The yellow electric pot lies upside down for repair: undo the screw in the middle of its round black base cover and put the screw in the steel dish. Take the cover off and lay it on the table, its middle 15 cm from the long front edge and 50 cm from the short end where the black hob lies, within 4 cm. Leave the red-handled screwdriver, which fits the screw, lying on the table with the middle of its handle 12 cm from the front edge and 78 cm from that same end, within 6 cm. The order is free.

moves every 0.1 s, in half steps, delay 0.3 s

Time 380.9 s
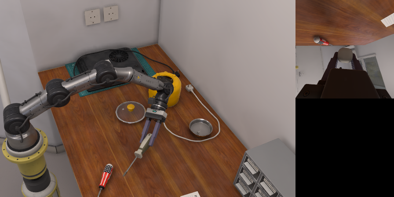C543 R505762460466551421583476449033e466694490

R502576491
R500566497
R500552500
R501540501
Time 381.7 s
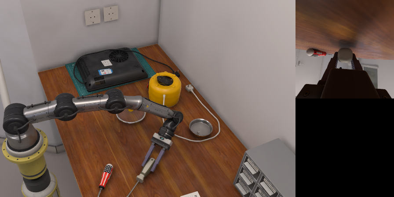C543 R507788451454551427585501447033e474721483

hold
R500502500500500500515
hold
hold
hold
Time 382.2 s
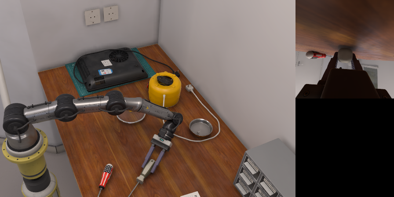C543 R507790451454551427585500447033e474722483

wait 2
R500470500500500500504
R499440501500500500532
R502422507501500499500
R501420517503500497500
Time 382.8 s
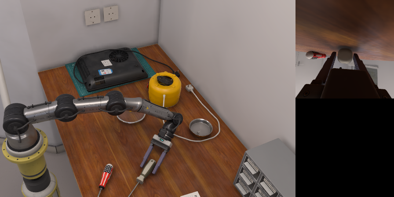C543 R507790451454551427585500447048e474723483

R504432547509502487500
R507452576514502478500
R508462590518502474500
R508464593520504472500
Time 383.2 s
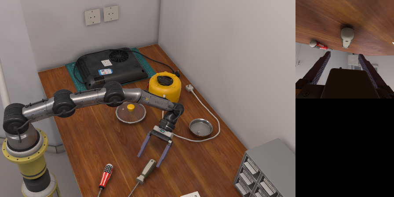C543 R507775453455552428585500447080e472709483

R508462596521504473500
R509462597521504473500
R509462597523506475500
R508464596524506476500
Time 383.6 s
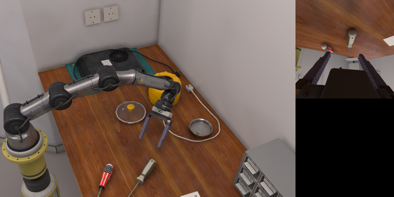C543 R509765471465569436583490445080e466695490

R508462596524504476500
R509462597524504476500
R511464599526506477500
R514472598527506479500
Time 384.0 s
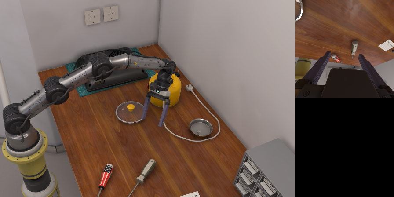C543 R511757493478584450578484440080e460686496

R517488601529504480500
R520504604527504482500
R521512605529506483500
R523512606530506484500
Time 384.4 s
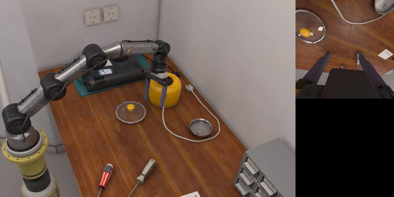C543 R513749514492594467573483434080e455680500

R523512606532506486500
R523512606532504486500
R523510606530504487500
R521510599529504489500
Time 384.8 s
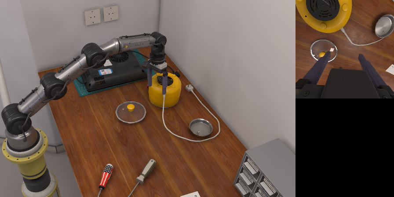C543 R517750534503599486569487429080e454684506

R515506562519502493500
hold
R501500501501500499500
R500500500
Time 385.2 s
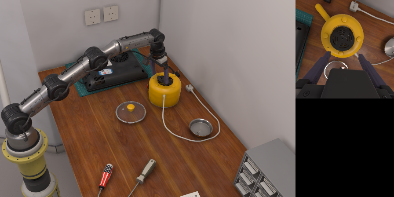C543 R523753560514598510565499424080e454692512

R500502500
R501514499500498500500
R501528499499496501500
R501534499499494501500
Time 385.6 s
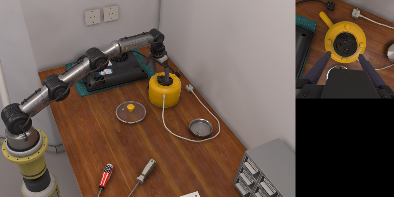C543 R523753563515598513565500424080e454693512

R501532499497494500500
R501520499
hold
hold
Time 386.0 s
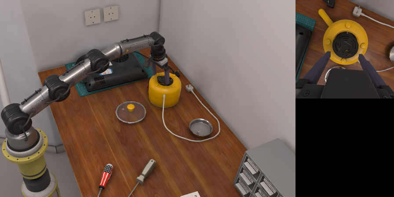C543 R524758563514598513567500426080e455695512

hold
R501504501500504503500
R502508504500506503500
R500510503
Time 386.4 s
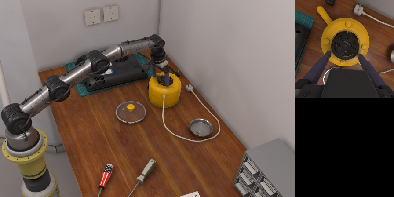C543 R524761563514598512568499427080e455696513

R500506503
hold
R500502500
hold
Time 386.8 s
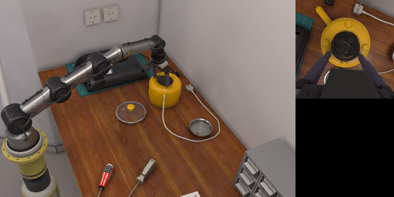C543 R524762563513598512566500425080e456699513

hold
R500500500500500500497
hold
R500500500500500500497
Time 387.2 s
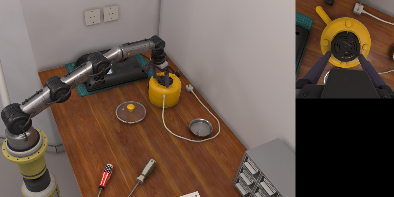C543 R524763563513598512566500425080e456699513

hold
R500500500500500500497
hold
hold
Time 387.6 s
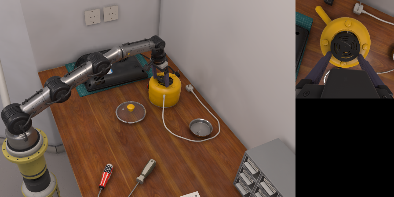C543 R524763563513598512566500425074e456699513

hold
R499492499
R496486496
R493480493
R490476491
R484474485
R479474481
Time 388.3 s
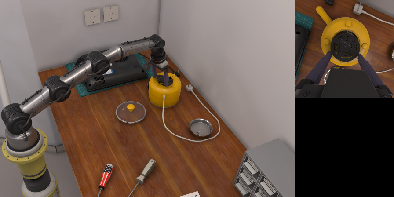C543 R523761562513598512566500425074e456697513

R475472477
R473474476
R482482484
hold
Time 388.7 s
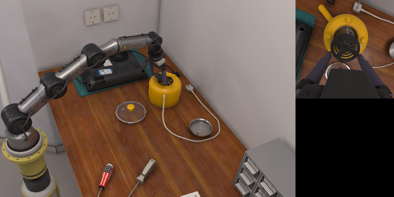C543 R519755559513598512566500425074e452687510

hold
hold
R482498484
R461496468
R448496456
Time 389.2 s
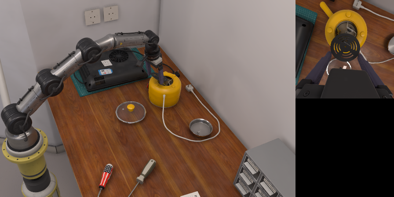C543 R516752556513598512566500425074e449679508

R442500448
R435502444e456430463
R428508443
R421516448
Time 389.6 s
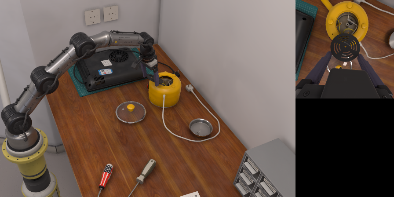C543 R509752550514598512566500425074e443669503

R418524456
R416530462
R416534465
R416536468
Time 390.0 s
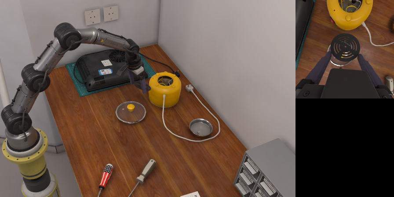C543 R494754539514598512566500425074e433655495

R415536469
R416534468
R416534468
R415536466
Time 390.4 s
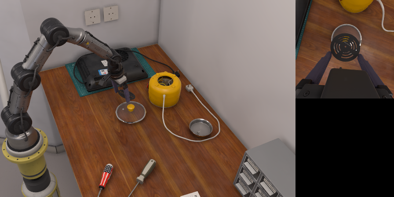C543 R475761531514598512566500425074e424649491

R416536468
R422536470
R431538473
R448542474
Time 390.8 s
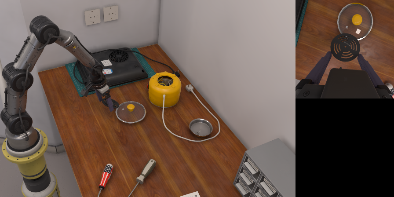C543 R457768524514598512566500425074e417647490

R461544478
R472544480e505528510
R479540484e494534497
R484534488497500503500e502528504
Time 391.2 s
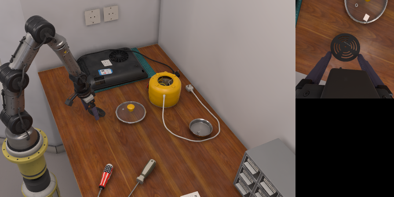C543 R442777518514598512566500425074e414648491

R487528491493500507500e520518520
R493524493492500509500e531512531
R494520495492500509500e536508535
R497516497492500509500e540506539
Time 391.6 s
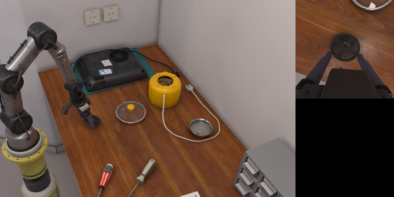C543 R437786514512599512566501425074e414654492

R497514497492500509500e540506539
R500514497492500509500e536508535
R499514499492500509500e530510527
R497510500e518508516
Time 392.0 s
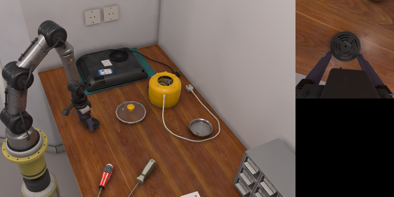C543 R436790513506600505566500425074e422656499

hold
R500500500
hold
hold
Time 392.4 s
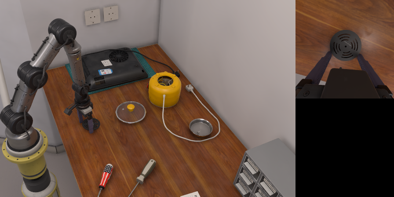C543 R435793512500600500566500425074e428658505

R500500500500500500506
hold
hold
hold
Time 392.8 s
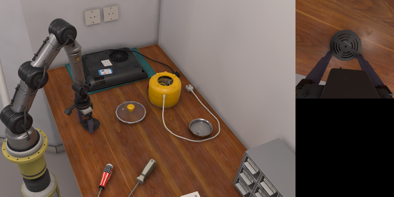C543 R435793512500600500566500425074e428658505

hold
hold
R503478500
R503452500
R504428504
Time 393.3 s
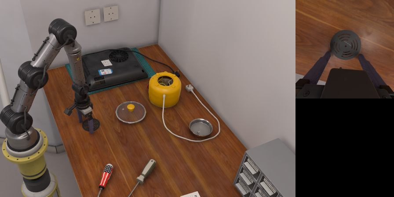C543 R435793512500600500566500425080e428658505

R507410507
R510398509
R512396511
R512394511
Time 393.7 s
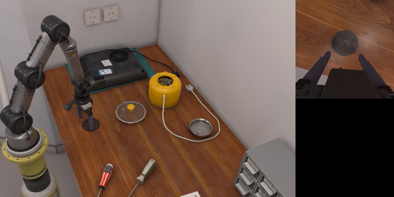C543 R436783513500600500566500425080e422650499

R510402509
R506440505
R503480503
hold
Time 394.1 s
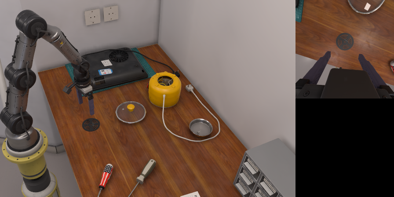C543 R438761515501600500566500425080e407639485

hold
hold
hold
hold
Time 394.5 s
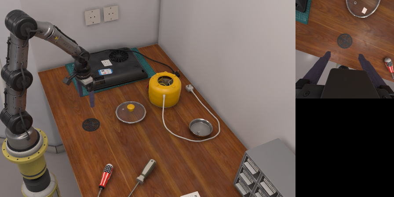C543 R439753516500600500566500425080e403637481

R500502500
hold
hold
hold
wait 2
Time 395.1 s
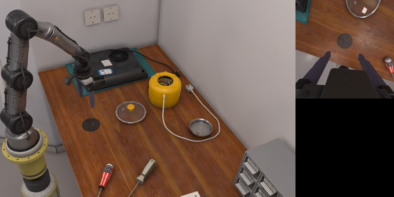C543 R439753516500600500566500425080e403637481

hold
hold
hold
hold
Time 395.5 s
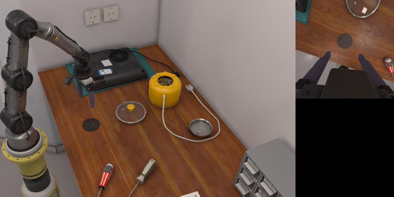C543 R439753516500600500566500425080e403637481

hold
hold
hold
hold
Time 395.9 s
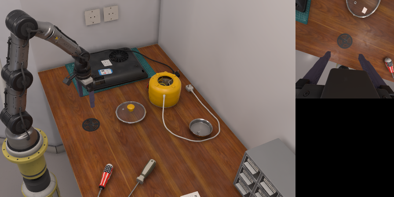C543 R439753516500600500566500425080e403637481

done
